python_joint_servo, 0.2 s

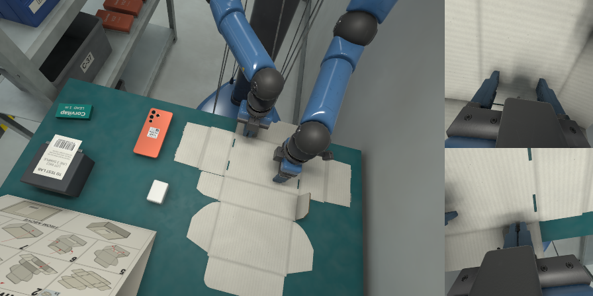R joints -35 4 87 -2 -88 36, 407 3 31, 7 1 -100, -1 -100 -1, 6. L joints -12 13 74 0 -87 -79, 497 126 15, 0 0 -100, -100 2 0, 70. Torso joints 774. Base. Camera 765 -68 687, -39 0 -92, -22 97 10
right.servo_j([-0.606, 0.076, 1.524, -0.033, -1.544, 0.620])
right.gripper.move(0.006)
left.servo_j([-0.211, 0.218, 1.292, -0.001, -1.514, -1.381])
left.gripper.move(0.070)
torso.move(0.774)
base.move(0.000, 0.000, 0.000)

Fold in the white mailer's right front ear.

right.servo_j([-0.493, 0.152, 1.433, 0.001, -1.533, 0.510])
right.gripper.move(0.008)
left.servo_j([-0.211, 0.224, 1.250, 0.000, -1.482, -1.379])
torso.move(0.773)
